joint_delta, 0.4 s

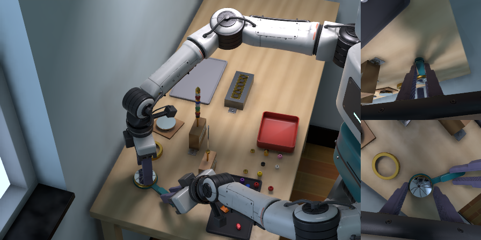R joints 91 36 -108 64 -81 74 -153, 579 -298 41, 0 0 -100, 2 100 0, 63. L joints 86 -7 -120 67 -98 21 -157, 535 -211 21, 31 -60 -74, 89 46 0, 21. Torso joints 378. Base. Camera 767 704 1279, -20 -67 -72, -95 30 -2

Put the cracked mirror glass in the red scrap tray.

R480493499486495482495500 L500500500500500500500479 B500500500
